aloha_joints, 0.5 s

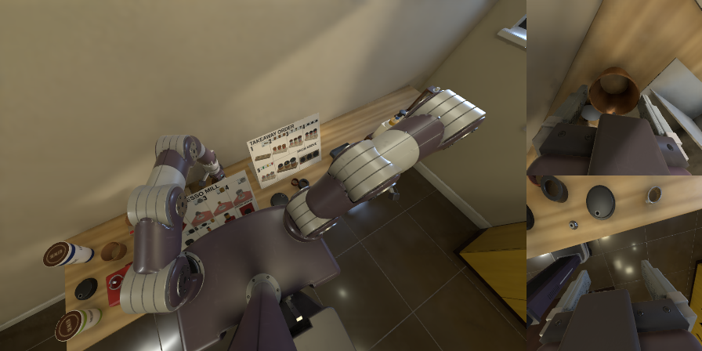R joints 84 27 34 98 0 21 -84, 96 -545 228, 0 0 -100, 0 -100 0, 94. L joints -21 68 19 71 -1 22 -38, 474 28 75, 0 1 -100, -86 -50 0, 93. Torso joints 880. Base. Camera 0 -28 936, 42 -18 -89, -40 -91 0
[-0.371, 1.192, 0.323, 1.239, -0.014, 0.386, -0.660, 0.99, 1.472, 0.466, 0.595, 1.714, -0.001, 0.367, -1.471, 1.00, 0.880, 0.000, 0.000, 0.000]

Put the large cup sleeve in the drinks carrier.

[-0.372, 1.231, 0.321, 1.209, -0.014, 0.377, -0.658, 0.99, 1.472, 0.466, 0.595, 1.714, -0.001, 0.367, -1.471, 1.00, 0.880, 0.000, 0.000, 0.000]
